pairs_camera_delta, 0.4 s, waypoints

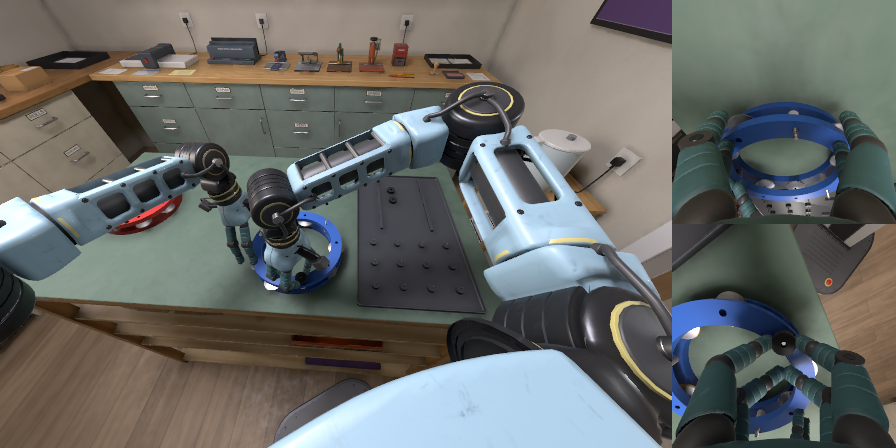R -91 108 492, 0 65 76, -52 65 -55, 17, tips 18 -17 131, 19 17 131, -19 6 127, -19 -6 127. L -196 33 566, 21 67 71, 19 -74 64, 112, tips 19 66 131, 19 -66 131, -19 -66 131, -19 65 131. Base. Head -26 49. Camera 497, 0 -66 -76

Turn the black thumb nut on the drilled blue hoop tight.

R: position x=+4 y=-5 z=+4 rotation rx=-0.1 ry=+15.0 rz=+17.3 grip=-14 thumb thumb_x=+0 thumb_y=+12 thumb_z=-5 index index_x=+0 index_y=-19 index_z=-8 middle middle_x=+0 middle_y=-7 middle_z=-3 ring ring_x=+0 ring_y=+7 ring_z=-3 | L: position x=+0 y=+7 z=+8 rotation rx=+0.0 ry=-0.8 rz=+0.5 middle middle_x=+0 middle_y=+20 middle_z=+6 ring ring_x=+0 ring_y=-15 ring_z=+5 | base forward=+0 left=+0 turn_left=+0.0
